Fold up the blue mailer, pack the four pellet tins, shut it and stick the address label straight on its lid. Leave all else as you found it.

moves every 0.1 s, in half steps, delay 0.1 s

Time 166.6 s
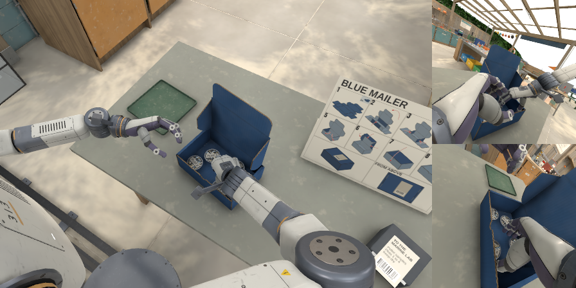C559 R504705340499600501469499595070t515504624i521589625m504589625r487590621l473592608e540604260 L469674353567533434426531440043t515482624i521424625m504424625r488423621l473421609e342660341

R497504487500460497500 L505460503515520493500
R499504486500464497500e478454556 L510460503513510497500e507494522
R499504488500470497500e487478528 L512464503511504501500e501482537
R496506485499472498500e494500512 L515464503509498505500
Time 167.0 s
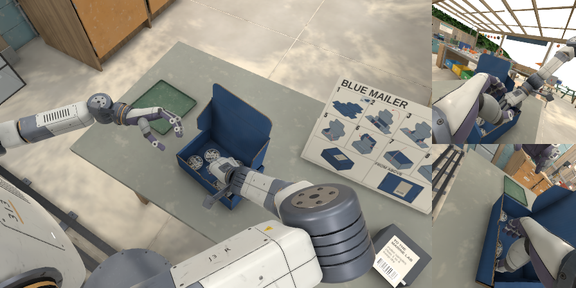C559 R504706337502600502445499583070t515504624i521589625m504589625r487590621l473592608e537592273 L469666354561537430421539453043t515482624i521424625m504424625r488423621l473421609e346659346

R497508487500470500500e496504508 L521456504510492510500
R499512486500466497500e497506505 L527450505511486514500
R499514488500474497500e498512501 L525450506511482514500
R499516493500486500500e498514501 L522458503509482511500
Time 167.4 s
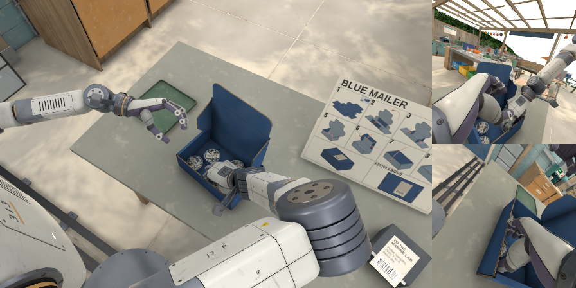C559 R504708334503600503428500569070t515504624i521589625m504589625r487590621l473592608e536592275 L474658355562548437421537451043t515482624i521424625m504424625r488423621l473421609e345651359

R499518496500494500500e498516501 L522462498506484511500
R498518497500496500500e498516501 L526458500507482512500e532534482
R499522498e497522500 L531452504508476517500e556552468
R500526497 L537442509510470520500
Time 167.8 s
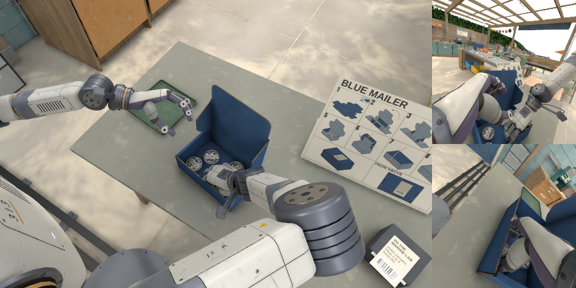C559 R503711334502600502425500566070t515504624i521590625m504589625r487590621l473592608e536595275 L479650355564556448425534443043t515482624i521424625m504424625r488423621l473421609e348649363

R500520500 L543438512513466523500
R500512500 L546442517513466523500
L553456525512470521500
L560468537509472518500
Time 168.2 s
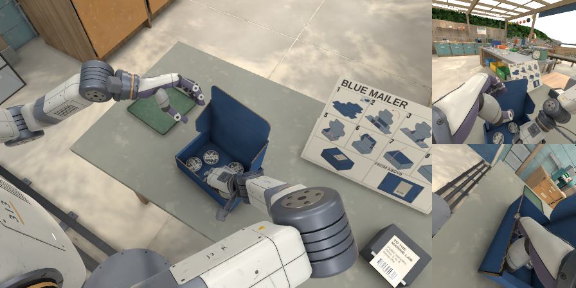C559 R503715333502600502425500566070t515504624i521590625m504589625r487590621l473592608e535599275 L488638359564569468435528430043t515482624i521424625m504424625r488423621l473421609e368658359

L568484551509474518500
L572496556508476517500
L560512547506482513500
L542520533503488508500
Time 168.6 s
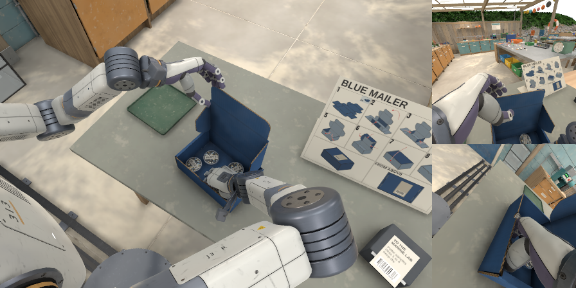C559 R503715333502600502425500566070t515504624i521590625m504589625r487590621l473592608e535599275 L502636369560578483445525421043t515482624i521424625m504424625r488423621l473421609e390655362

L519518518502494503500
L505510506
hold
hold
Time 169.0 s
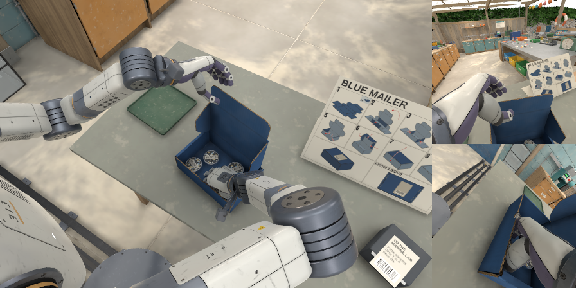C559 R503715334502600503425500566070t515504624i521590625m504589625r487590621l473592608e535599275 L505639373558580486447524419043t515482624i521424625m504424625r488423621l473421609e395654362

hold
hold
hold
L496500498
hold
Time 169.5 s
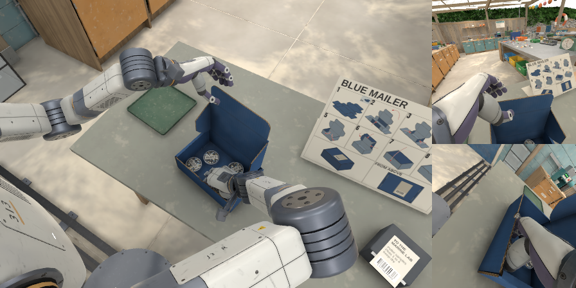C559 R503715333502600503425500566070t515504624i521590625m504589625r487590621l473592608e535599275 L505639373558580486447524419043t515482624i521424625m504424625r488423621l473421609e395654362

L499498498
hold
hold
hold
